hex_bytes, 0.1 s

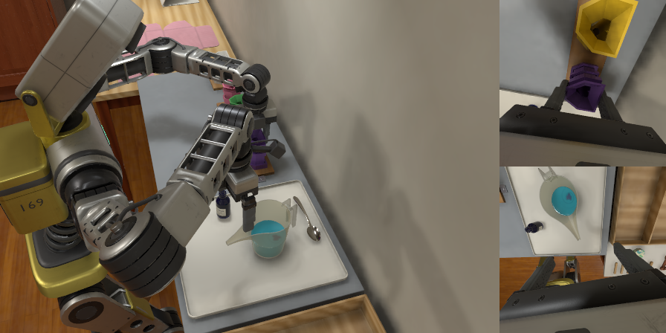R -27 685 594, 0 100 0, 46 0 -89, 110. L 19 845 977, 0 100 0, 96 0 28, 53. Base. Camera 1806, 0 70 72, 100 -1 0

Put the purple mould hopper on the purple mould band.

8008008008008008000008008008068008008009B8800800800
